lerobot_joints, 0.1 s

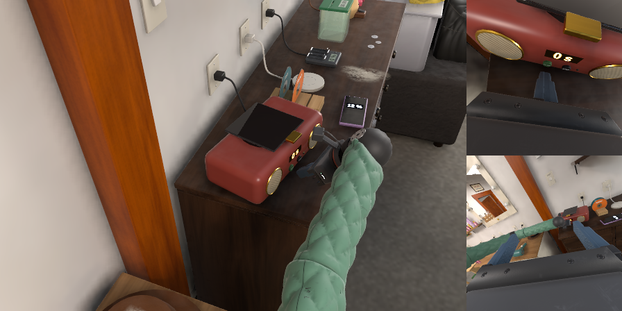R joints 20 43 -1 143 -100 52 13, 575 -173 1205, 52 85 -7, 81 -52 -26, 110. L joints 59 37 -70 91 -159 84 83, 949 263 837, 60 37 -71, 52 -85 0, 0. Torso joints 668. Camera 289 684 1594, 70 -25 -67, -38 -92 -4
{"right_j1.pos": 19.7, "right_j2.pos": 42.9, "right_j3.pos": -1.0, "right_j4.pos": 143.1, "right_j5.pos": -100.2, "right_j6.pos": 52.3, "right_j7.pos": 12.7, "right_grip.pos": 100, "left_j1.pos": 59.3, "left_j2.pos": 37.4, "left_j3.pos": -69.7, "left_j4.pos": 91.2, "left_j5.pos": -158.9, "left_j6.pos": 84.1, "left_j7.pos": 83.1, "left_grip.pos": 0, "t1.pos": 668.1}

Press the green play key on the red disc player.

{"right_j1.pos": 19.7, "right_j2.pos": 42.9, "right_j3.pos": -1.0, "right_j4.pos": 143.1, "right_j5.pos": -100.2, "right_j6.pos": 52.3, "right_j7.pos": 12.7, "right_grip.pos": 100, "left_j1.pos": 59.3, "left_j2.pos": 37.3, "left_j3.pos": -69.7, "left_j4.pos": 91.2, "left_j5.pos": -159.0, "left_j6.pos": 84.1, "left_j7.pos": 83.1, "left_grip.pos": 0, "t1.pos": 668.0}
